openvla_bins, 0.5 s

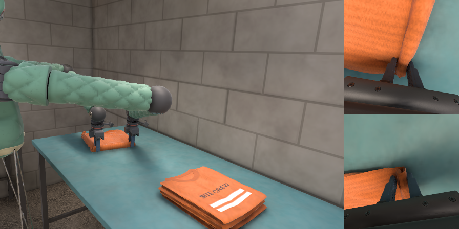R -254 180 1517, -12 94 31, 50 33 -80, 25. L -432 193 1413, -11 94 31, 50 32 -81, 25. Base. Camera 1343, 6 -97 -22

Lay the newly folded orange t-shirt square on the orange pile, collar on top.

127 127 131 127 128 127 34 126 127 131 128 128 128 29 128 128 128
